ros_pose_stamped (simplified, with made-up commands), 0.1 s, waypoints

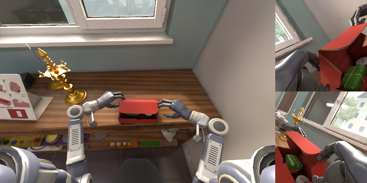R 386 -137 142, 34 60 -72, 56 49 67, 40, tips 15 19 124, 24 73 125, 6 75 125, -10 40 66, -21 39 60. L 461 108 113, 37 -56 -74, -49 56 -67, 42, tips 16 -19 124, 23 -77 126, 6 -75 126, -10 -40 66, -21 -39 59. Base. Head 0 50. Camera 109 0 632, 64 0 -77, 0 -100 0
right_pose: {position: {x: 0.3857, y: -0.1375, z: 0.1420}, orientation: {x: 0.345, y: 0.862, z: 0.369, w: 0.049}}
right_gripper: {position: 0.0402}
right_thumb: {thumb_x: 0.0153, thumb_y: 0.0188, thumb_z: 0.1245}
right_index: {index_x: 0.0237, index_y: 0.0729, index_z: 0.1254}
right_middle: {middle_x: 0.0064, middle_y: 0.0752, middle_z: 0.1253}
right_ring: {ring_x: -0.0098, ring_y: 0.0399, ring_z: 0.0658}
right_little: {little_x: -0.0211, little_y: 0.0393, little_z: 0.0598}
left_pose: {position: {x: 0.4609, y: 0.1078, z: 0.1127}, orientation: {x: -0.314, y: 0.878, z: -0.351, w: 0.084}}
left_gripper: {position: 0.0419}
left_thumb: {thumb_x: 0.0155, thumb_y: -0.0189, thumb_z: 0.1243}
left_index: {index_x: 0.0234, index_y: -0.0765, index_z: 0.1256}
left_middle: {middle_x: 0.0059, middle_y: -0.0750, middle_z: 0.1257}
left_ring: {ring_x: -0.0100, ring_y: -0.0399, ring_z: 0.0661}
left_little: {little_x: -0.0215, little_y: -0.0393, little_z: 0.0592}
base: {forward: 0.0000, left: 0.0000, turn_left: 0.000}
head: {pan: 0.001, tilt: 0.872}

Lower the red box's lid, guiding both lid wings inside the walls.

right_pose: {position: {x: 0.3608, y: -0.0854, z: 0.1378}, orientation: {x: 0.391, y: 0.825, z: 0.385, w: 0.133}}
right_gripper: {position: 0.0414}
right_thumb: {thumb_x: 0.0154, thumb_y: 0.0187, thumb_z: 0.1245}
right_index: {index_x: 0.0237, index_y: 0.0742, index_z: 0.1254}
right_middle: {middle_x: 0.0063, middle_y: 0.0755, middle_z: 0.1253}
right_ring: {ring_x: -0.0098, ring_y: 0.0399, ring_z: 0.0664}
right_little: {little_x: -0.0217, little_y: 0.0391, little_z: 0.0591}
left_pose: {position: {x: 0.4510, y: 0.1148, z: 0.1160}, orientation: {x: -0.268, y: 0.919, z: -0.276, w: 0.084}}
left_gripper: {position: 0.0403}
left_thumb: {thumb_x: 0.0156, thumb_y: -0.0193, thumb_z: 0.1246}
left_index: {index_x: 0.0243, index_y: -0.0745, index_z: 0.1256}
left_ring: {ring_x: -0.0101, ring_y: -0.0404, ring_z: 0.0662}
left_little: {little_x: -0.0213, little_y: -0.0394, little_z: 0.0593}
base: {forward: 0.0001, left: -0.0005, turn_left: 0.000}
head: {pan: -0.003, tilt: 0.866}
